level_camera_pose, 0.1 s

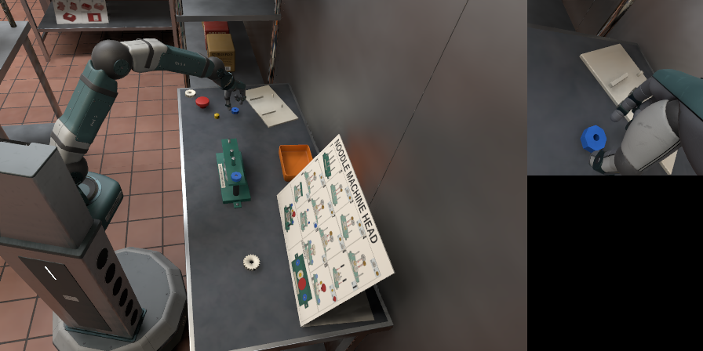R -55 838 1154, 0 100 0, 72 0 70, 28, tips 15 17 124, 15 76 125, 7 44 74. Base. Camera 883, 5 73 68, 100 -7 0
R486709538500600500572500570028t500500500i500500500m500500500 B500500500

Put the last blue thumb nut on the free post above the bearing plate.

R486710538500600500572500569027
